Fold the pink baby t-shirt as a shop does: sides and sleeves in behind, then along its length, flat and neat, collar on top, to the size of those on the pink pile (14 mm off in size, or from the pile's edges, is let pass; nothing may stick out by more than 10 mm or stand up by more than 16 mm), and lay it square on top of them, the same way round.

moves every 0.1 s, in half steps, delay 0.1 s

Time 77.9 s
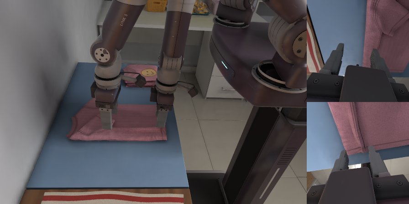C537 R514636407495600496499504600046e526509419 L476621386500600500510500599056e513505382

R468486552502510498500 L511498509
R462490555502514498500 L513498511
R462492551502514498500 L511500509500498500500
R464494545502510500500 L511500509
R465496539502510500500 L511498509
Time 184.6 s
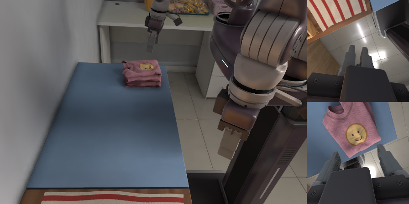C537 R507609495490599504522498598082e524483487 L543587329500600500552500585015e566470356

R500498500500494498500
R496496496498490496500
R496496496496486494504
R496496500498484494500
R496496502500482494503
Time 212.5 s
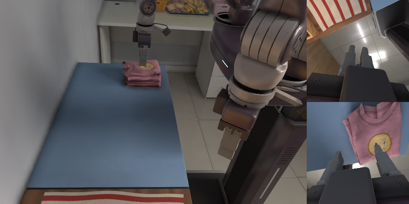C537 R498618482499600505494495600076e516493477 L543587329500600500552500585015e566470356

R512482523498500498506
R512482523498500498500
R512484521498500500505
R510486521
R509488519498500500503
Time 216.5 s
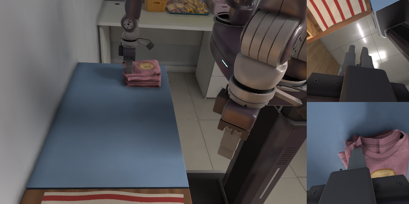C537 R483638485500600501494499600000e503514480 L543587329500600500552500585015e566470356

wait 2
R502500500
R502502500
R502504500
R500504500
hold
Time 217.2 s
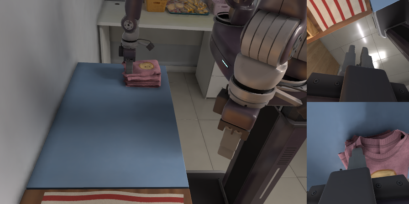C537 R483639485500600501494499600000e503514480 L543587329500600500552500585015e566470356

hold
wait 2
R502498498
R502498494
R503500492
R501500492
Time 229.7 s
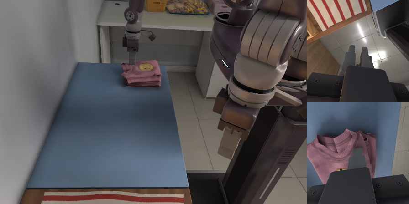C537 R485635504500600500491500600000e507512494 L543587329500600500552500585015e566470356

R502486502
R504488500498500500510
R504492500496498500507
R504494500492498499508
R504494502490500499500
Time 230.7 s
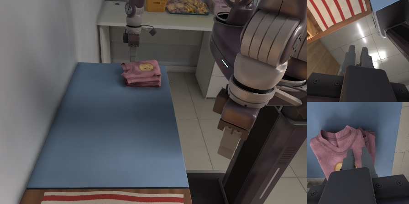C537 R486632505501599488490512599018e510511499 L543587329500600500552500585015e566470356

R504498504492498499500
R504498504492500499503
R504498506492500499500
R504496506492500499503
R504496506492500499500
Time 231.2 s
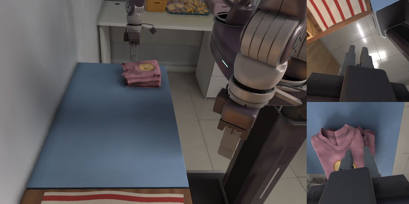C537 R486632507502598481489519598028e511512503 L543587329500600500552500585015e566470356

R504498504494500498500
R504498504494498500500
R504498504496500500500
R502498502498500500500
R502498500500500500503
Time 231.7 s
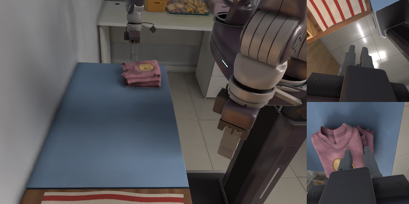C537 R487632508503597477489523597028e512514505 L543587329500600500552500585015e566470356

hold
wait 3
R502500498
R502504500
R502506500
R502508500
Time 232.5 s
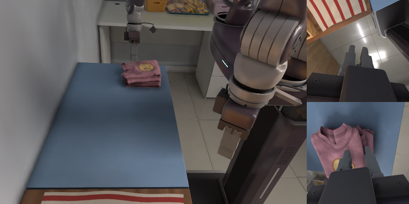C537 R487632508502597477489523597031e512514505 L543587329500600500552500585015e566470356

R502510500
R502510500
R502510500
R502510500
R502510500
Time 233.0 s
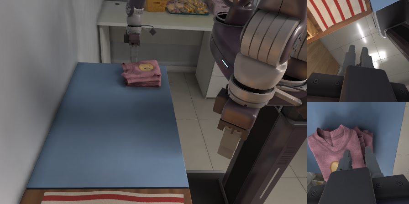C537 R487635508502597477489523597031e511517505 L543587329500600500552500585015e566470356

R502510500
R502510500
R502510500
R502508500
R502506500
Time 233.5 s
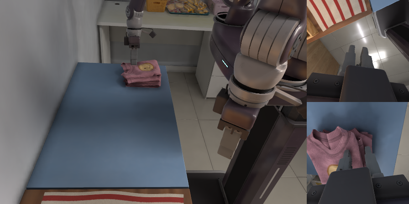C537 R487639508503597477489523597031e510520506 L543587329500600500552500585015e566470356

hold
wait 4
R502500498
R502502498
hold
R502502500
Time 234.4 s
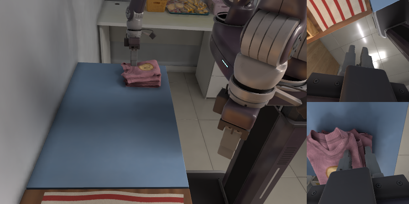C537 R487640508502597477489523597031e510521506 L543587329500600500552500585015e566470356

hold
hold
R500502498
hold
hold
R502500500
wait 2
R500500498500500500496
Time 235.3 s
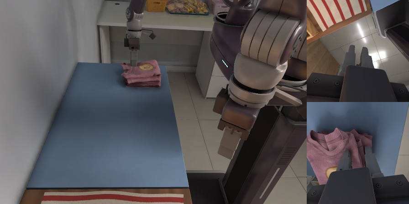C537 R487640508502597477489523597031e510521506 L543587329500600500552500585015e566470356

R500502498498500500500
R502502498496500500495
R502500496494500500500
R502500496492500499495
R502502496492500499500
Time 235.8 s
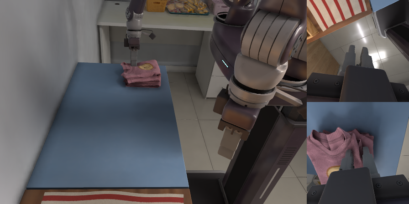C537 R487640507503596472489528595019e510522507 L543587329500600500552500585015e566470356

R502502496490500499495
R502502494490500499500
R502502494490500499495
R502500494490500499500
R502500494492500499496
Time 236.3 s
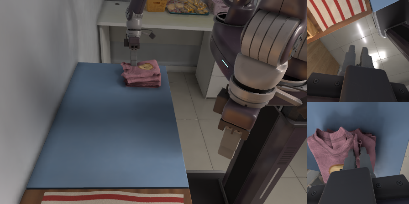C537 R487640506504593464489536593012e511524509 L543587329500600500552500585015e566470356

R502500494
R504500494498500500497
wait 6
R502502498
hold
hold
hold
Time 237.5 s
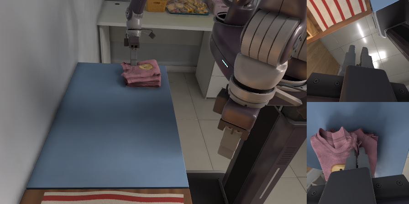C537 R487639506504593462490538592008e511524510 L543587329500600500552500585015e566470356

R504500498
hold
R504502498
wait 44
R502500498500498498500
R502498498
R502496498498500498500
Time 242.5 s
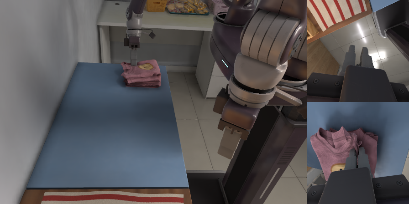C537 R487639506504592462489538592007e511524509 L543587329500600500552500585015e566470356

R502494498
R502494500496500500500
R502496500496500500500
R502496502496502500500
R502496502496504500500
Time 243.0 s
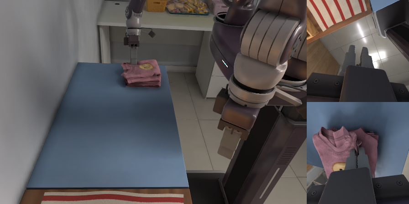C537 R487638506505591460490541591007e511525510 L543587329500600500552500585015e566470356

R504496504496504500500
R504498504
R504498504496502500500
R504496504496504500500
R506496506496504500500
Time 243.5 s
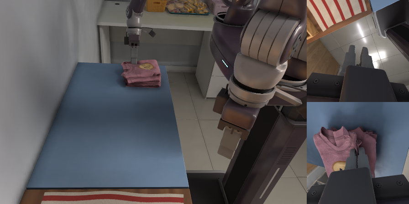C537 R487637507504590456493544590006e513525512 L543587329500600500552500585015e566470356

R506498506498504500500
R506498506498504500500
R504498506498502500500
R504498504498502500500
R504498504498502500500
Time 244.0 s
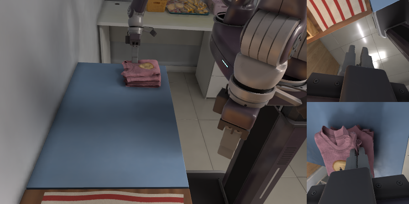C537 R488637509503589454495546589006e514526514 L543587329500600500552500585015e566470356

hold
hold
hold
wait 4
R502500500496500500504
R502502500492500499507
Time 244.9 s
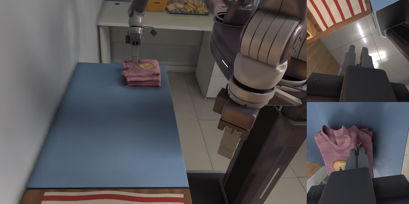C537 R488637509503588453496547588011e514527515 L543587329500600500552500585015e566470356

R502502502492500501500
R502502504494500502506
R502502506
R502500506500500500505
R501498508
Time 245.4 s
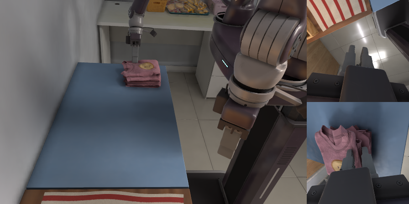C537 R488638511503586449496551586024e515530517 L543587329500600500552500585015e566470356

R501494512
R501492514
R501488516
R501486516
R501484518
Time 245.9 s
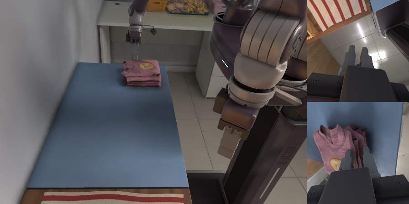C537 R488636514503586449496551586024e516530518 L543587329500600500552500585015e566470356

R501480518502500500500
R501476516504500500500
R503472512506500500500
R505472508508500501500
R506476502508500501500
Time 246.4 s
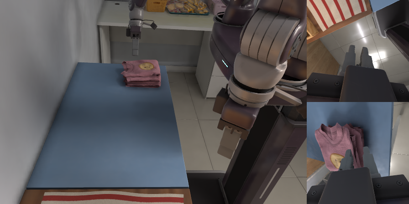C537 R488631519502588453496548588024e517524518 L543587329500600499552500585015e566470356

R506482496508500501500
R508482495506498498500
R510482495506498498500
R511480491508498501500
R511480489510500501500
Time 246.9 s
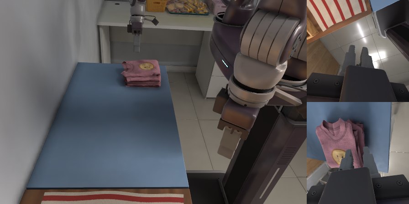C537 R490626517503591458495542591024e518517516 L543587329500600499552500585015e566470356

R513478489510500501500
R513478489510498501497
R513478487510498501500
R513480483512500501497
R511482483512500501500
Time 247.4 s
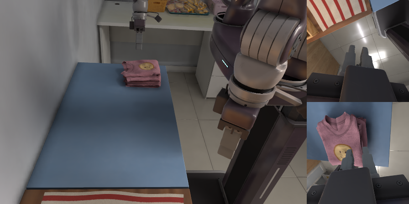C537 R492621514502595468495532594020e519507511 L543587329500600499552500585015e566470356

R512484481512498501500
R510484481512498501500
R508486479512500501500
R508488479512500501497
R510488477510500499500
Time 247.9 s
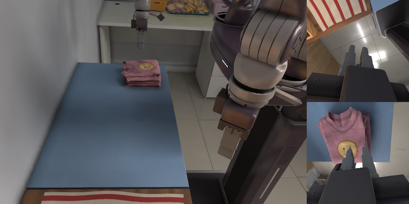C537 R494618509501598478494522597017e519500504 L543587329500600499552500585015e566470356

R510488477510500499500
R508488475512500501500
R508490473512500501500
R508490473510500501500
R510492475510500501500
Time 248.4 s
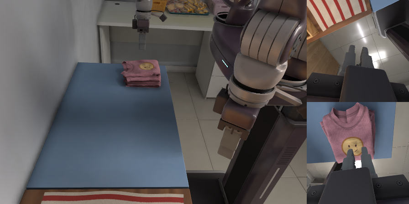C537 R496616503502599488494512599017e519494497 L543587329500600500552500585015e566470356

R508492475510500501500
R508494475510500501500
R508494477508500501497
R508496479506500500500
R506496478506500500500
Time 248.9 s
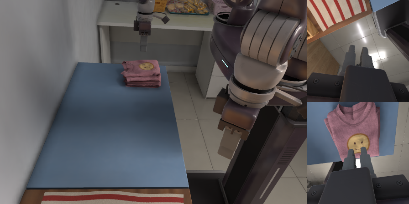C537 R498614497501600497494504600014e519491490 L543587329500600500552500585015e566470356

R506498480506500500500
R503498484506500500500
R503498490
hold
hold
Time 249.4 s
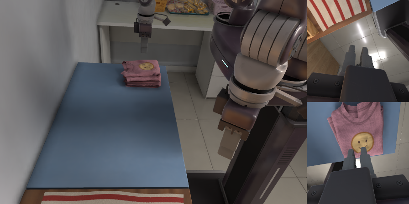C537 R498614493501600501494499600014e518490486 L543587329500600500552500585015e566470356

hold
hold
R502500500
R504500502
hold
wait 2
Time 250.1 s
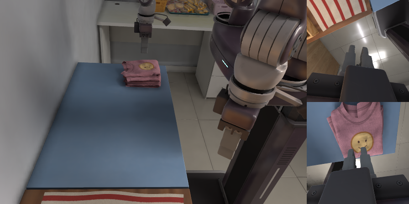C537 R499614494501600501494499600014e518491486 L543587329500600500552500585015e566470356

R500498496502500500500
R499500492504500500500
R499500490506500498500
R499500490506500498503
R499502488506500498500
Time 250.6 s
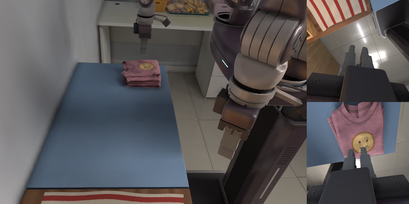C537 R498615492502600504494496600018e517491483 L543587329500600500552500585015e566470356

R499502486506500498500
R497502486508500499500
R499504486508500499500
R497504486508500499500
R499504486510500497500
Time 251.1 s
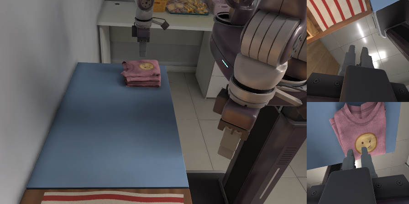C537 R497616488503599512494489599017e517493477 L543587329500600500552500585015e566470356

R497504486510502497500
R497506486510502499503
R497506486510500499500
R499506486510500497500
R499506488512500497500
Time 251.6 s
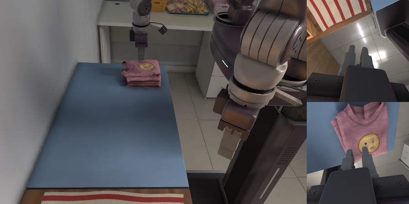C537 R496618485506598521494479598020e516496471 L543587329500600500552500585015e566470356

R497508488512500499500
R497508488512500499500
R497508488512500497500
R499508488512500497500
R499508488512500499500
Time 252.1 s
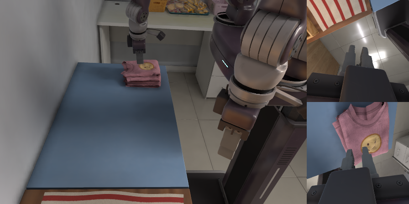C537 R495620482508594532493468595020e514500463 L543587329500600500552500585015e566470356

R499508490512500501500
R499510492512500503503
R497510492512498503500
R497510492512498503500e492520473
R499512492512498505500e492522473
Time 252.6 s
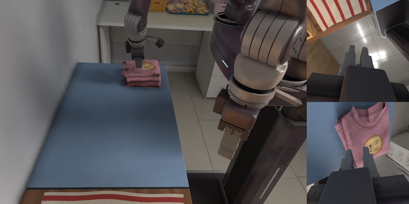C537 R494623479507590543493458590023e512505457 L543587329500600500552500585015e566469356

R496512494514498505500e494520473
R498512494514498505500
R498512494512498505500
R500514494510498505500
R498512496512498503500
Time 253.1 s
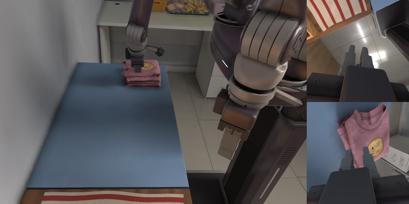C537 R493626477502585553494447585023e511511451 L543587329500600500552500585015e566470356

R498512496512498503500
R498512496510498503500
R500512496510498503500
R500512498510498505500
R500510498510498505500
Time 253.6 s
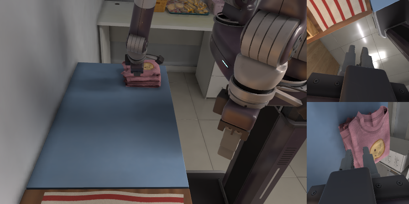C537 R492630476499579561494439579023e511518446 L543587329500600500552500585015e566470356

R500510498508498503503
R500510498508498503500
R500510498506500502500
R500508500506500502500
R500506500
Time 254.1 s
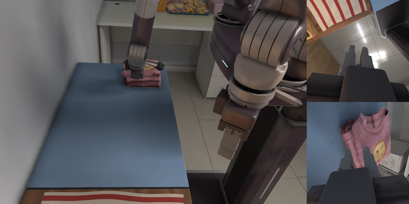C537 R491633475497575566495434575026e511523443 L543587329500600500552500585015e566470356

R502504500504498500500
hold
R502498502
hold
hold
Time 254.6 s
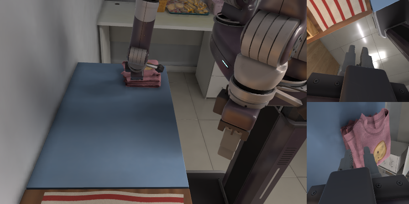C537 R491633475496574567494432573026e511524442 L543587329500600500552500585015e566470356

hold
R502500502
R502500504
R501500508
R501500508
R501500510
R501502510
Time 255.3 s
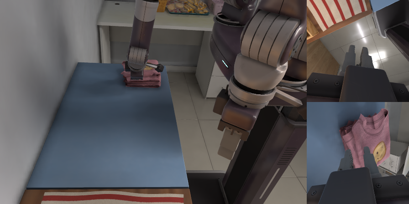C537 R491633476496574567494432574026e510524443 L543587329500600500552500585015e566470356

R501502510
R501504510
R501504510
R501504510
R501504510
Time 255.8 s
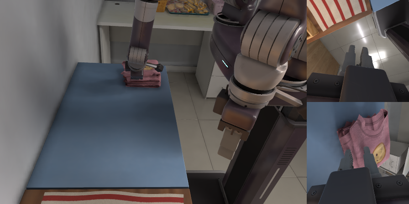C537 R491635479496574567494432573026e510525445 L543587329500600500552500585015e566470356

R501506510
R501506510
R501506510
R501504510498500502497
R501504510498500502496
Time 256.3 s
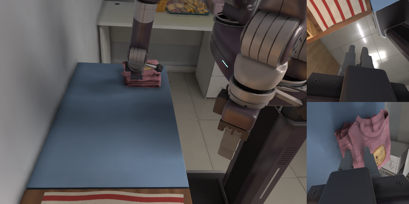C537 R491636481496574567494433574025e509527446 L543587329500600500552500585015e566470356

R501502508500500500500
R502502506500500500503
R502500506
hold
hold
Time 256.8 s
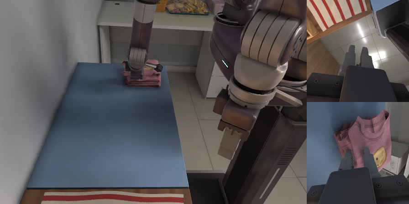C537 R491637483496574567495433574026e509527448 L543587329500600500552500585015e566470356

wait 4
R502498502
hold
R502498506
R501498508
R501498508
R502498506
R502498506
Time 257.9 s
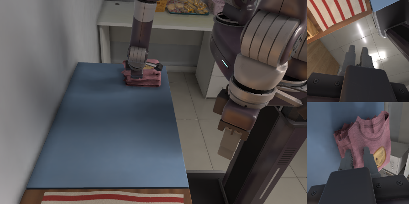C537 R491637484496574567495433574026e509526449 L543587329500600500552500585015e566470356

R502498506
R502500506
R502500506
R501498508
R502498506
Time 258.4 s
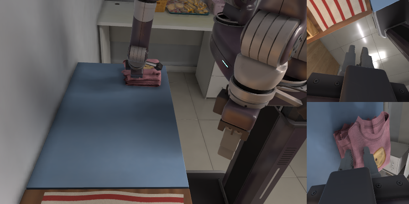C537 R491637485496574567495433574026e509526450 L543587329500600500552500585015e566470356

hold
hold
R502496500
R502492500
R502490502
R502492506
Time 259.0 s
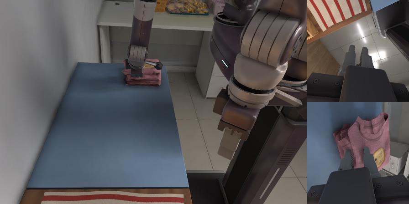C537 R490636485496574567495433574026e509525450 L543587329500600500552500585015e566470356

R501496508
R501498508
R501498508
R501498508
hold
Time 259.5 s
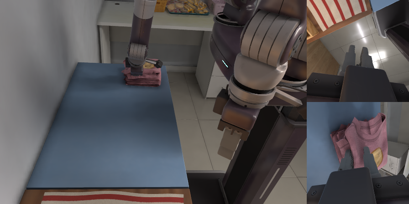C537 R490635487496574567495433574026e509525451 L543587329500600500552500585015e566470356

hold
R502500502
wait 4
R502498502
hold
R502498504
R502500506
R502500506
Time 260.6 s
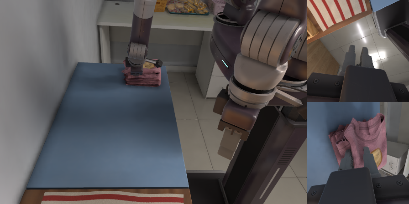C537 R490635488496574567495433574026e509525452 L543587329500600500552500585015e566470356

R502500506
R502498506
R502498506
hold
R502500504
